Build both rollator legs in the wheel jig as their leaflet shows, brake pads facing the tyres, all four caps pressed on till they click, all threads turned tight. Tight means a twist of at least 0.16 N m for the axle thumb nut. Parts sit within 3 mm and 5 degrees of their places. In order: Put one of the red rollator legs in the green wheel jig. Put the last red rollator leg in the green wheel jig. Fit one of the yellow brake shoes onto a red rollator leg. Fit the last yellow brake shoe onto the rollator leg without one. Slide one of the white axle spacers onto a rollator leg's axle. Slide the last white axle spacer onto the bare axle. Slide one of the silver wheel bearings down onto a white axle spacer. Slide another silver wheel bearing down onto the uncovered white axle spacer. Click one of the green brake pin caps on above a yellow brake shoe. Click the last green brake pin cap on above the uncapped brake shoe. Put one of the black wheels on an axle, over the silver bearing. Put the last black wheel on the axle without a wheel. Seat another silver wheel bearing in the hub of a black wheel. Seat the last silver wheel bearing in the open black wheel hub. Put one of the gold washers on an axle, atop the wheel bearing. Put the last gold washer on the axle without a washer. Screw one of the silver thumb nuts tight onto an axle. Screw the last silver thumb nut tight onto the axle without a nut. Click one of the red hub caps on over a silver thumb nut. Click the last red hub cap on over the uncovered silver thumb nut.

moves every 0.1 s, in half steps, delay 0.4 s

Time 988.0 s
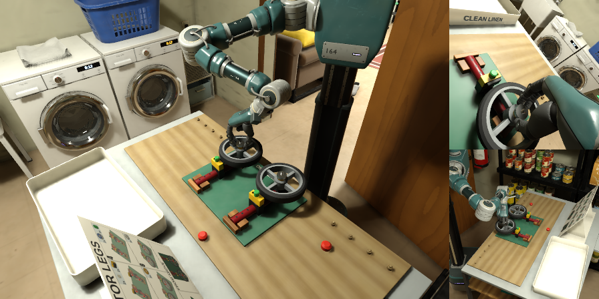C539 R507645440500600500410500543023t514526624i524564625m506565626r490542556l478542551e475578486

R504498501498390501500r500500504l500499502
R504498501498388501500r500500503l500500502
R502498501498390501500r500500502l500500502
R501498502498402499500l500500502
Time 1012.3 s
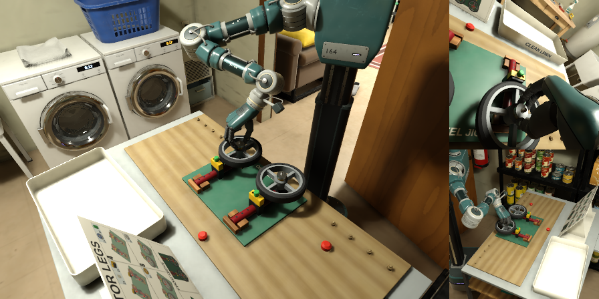C539 R506646441500600501404500472017t511531624i523563625m506562625r490543556l478542551e474583505

R502498501500504500500
hold
R502498499
Rt511520493i498490497m500493497
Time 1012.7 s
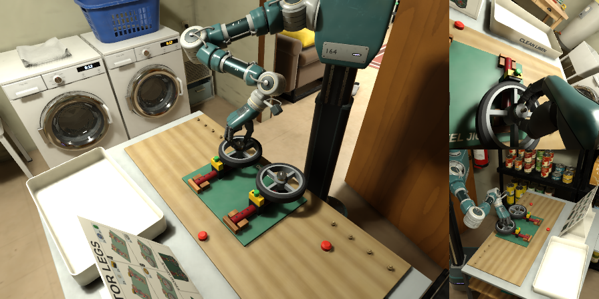C539 R506646441500600501402500482017t511531624i523563625m506562625r490543556l478542551e474584503

R502496499t504507498i499497499m500498499
R502494499t500499500i500501500m500501500
Rt500499500m500501500
R504492499t500499500i500502500m500502500
R504488501t501499500i500503500m500503500
R502482501t501495500i500506500m500506500r500499501l500499501
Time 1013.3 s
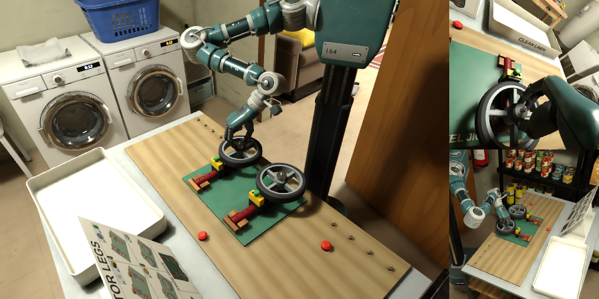C539 R506646441500600501401500483019t511529624i523564625m506562625r490543556l478542551e474584502

R502472501t503492500i500507500m500508500r500499502l500499504
R504466501t503494500r500498506l500499503
R504476501t503498500i500502500r500499504l501498504
R502490501r500497504l501499504
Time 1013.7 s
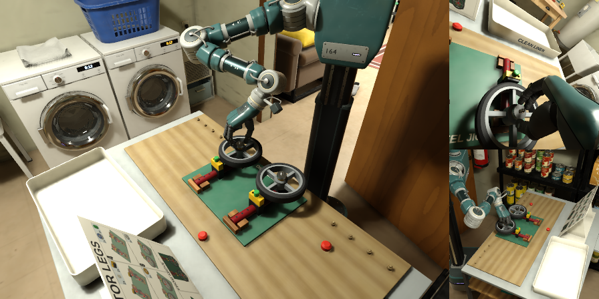C539 R506645440500600501401500483023t511527624i523566625m506564625r490543556l478542551e474584502

Rr500499505l501499504
Rl500500503
Rr500500501l500500501
Rt500496501i500505502m500496498
